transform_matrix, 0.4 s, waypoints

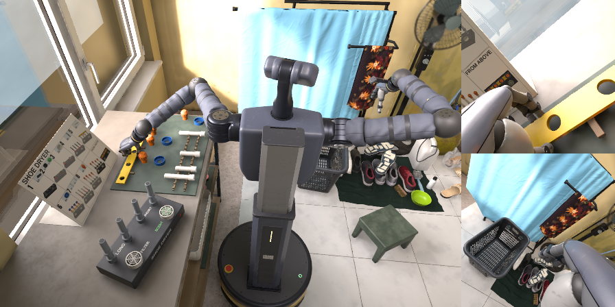R 411 -460 262, 0 0 -100, 100 0 0, 96, tips 15 -12 123, 21 106 124, 4 106 125, -13 107 122, -28 104 102. L 194 699 30, 0 1 -100, 0 -100 -1, 36, tips 15 -23 124, 23 -74 125, 6 -74 125, -10 -40 63, -21 -39 57. Base. Camera -861 75 1113, 71 9 -70, 11 -99 -1
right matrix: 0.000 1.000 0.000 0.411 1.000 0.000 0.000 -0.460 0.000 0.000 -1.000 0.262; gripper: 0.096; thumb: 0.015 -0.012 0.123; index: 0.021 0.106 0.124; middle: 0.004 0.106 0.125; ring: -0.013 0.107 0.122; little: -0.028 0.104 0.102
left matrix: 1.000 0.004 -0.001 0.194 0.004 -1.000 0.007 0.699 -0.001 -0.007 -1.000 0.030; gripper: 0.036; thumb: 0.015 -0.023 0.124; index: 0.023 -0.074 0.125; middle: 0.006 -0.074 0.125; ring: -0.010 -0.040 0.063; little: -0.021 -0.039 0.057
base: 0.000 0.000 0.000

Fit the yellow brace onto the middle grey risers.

right matrix: 0.000 1.000 0.000 0.411 1.000 0.000 0.001 -0.459 0.001 0.000 -1.000 0.262
left matrix: 1.000 0.017 0.001 0.193 0.017 -1.000 0.003 0.699 0.001 -0.003 -1.000 0.055; gripper: 0.021; thumb: 0.018 -0.055 0.112; index: 0.022 -0.055 0.120; middle: 0.005 -0.056 0.119; ring: -0.010 -0.040 0.059; little: -0.021 -0.039 0.054
